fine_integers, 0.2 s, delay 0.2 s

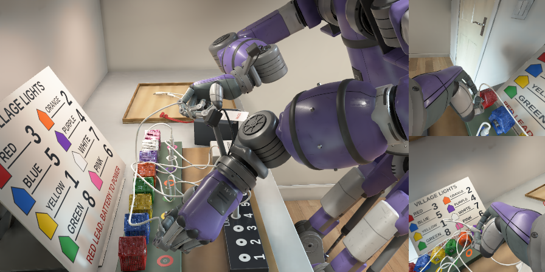R 458 108 163, 48 66 -58, 80 -59 0, 0, tips 18 37 105, 19 55 108, 7 44 63, -10 43 56. L 512 412 89, 68 -22 -70, -24 -97 6, 1, tips 19 -34 107, 19 -55 108, 7 -45 63, -10 -43 56. Base. Camera 464 893 465, -4 -92 -40, -100 5 -1
45804,10753,16301,-22068,-11132,-11428,0,1766,3675,10550,1856,5544,10834,668,4437,6304,-990,4344,5554,51198,41207,8938,27442,-3057,11450,78,1923,-3405,10742,1886,-5488,10793,675,-4477,6291,-993,-4340,5579,0,0,0

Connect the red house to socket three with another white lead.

45845,10714,16286,-22067,-11135,-11419,58,2073,5621,9315,2369,3547,9381,667,4393,6331,-989,4351,5556,51168,41370,8251,27687,-3431,12051,0,1970,-5602,9337,2284,-3558,9266,676,-4483,6290,-992,-4347,5581,3,-16,0
